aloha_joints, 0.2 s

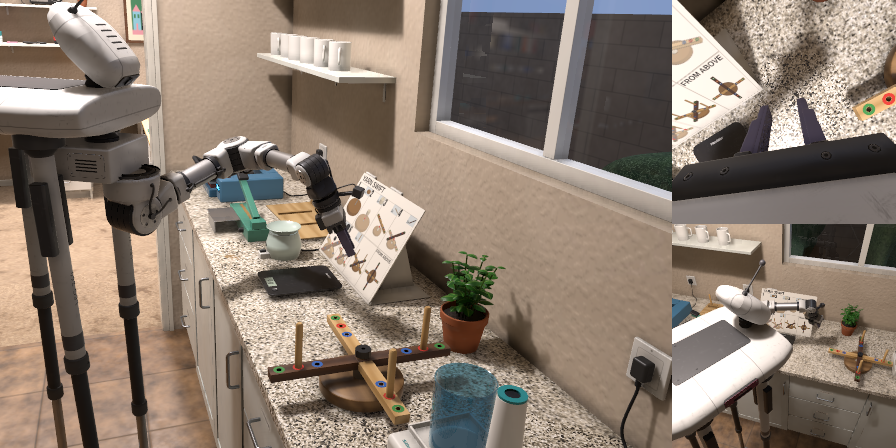R joints -68 103 80 114 96 79 -58, 770 83 1074, 44 7 -89, 16 -99 0, 33. Torso joints 671. Base. Camera 926 -1330 1626, -13 94 -33, 99 15 4
[-1.185, 1.806, 1.397, 1.983, 1.678, 1.377, -1.010, 0.30, 0.671, 0.000, 0.000, 0.000]

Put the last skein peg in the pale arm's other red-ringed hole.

[-1.186, 1.806, 1.396, 1.984, 1.678, 1.377, -1.010, 0.30, 0.671, -0.001, 0.028, 0.065]
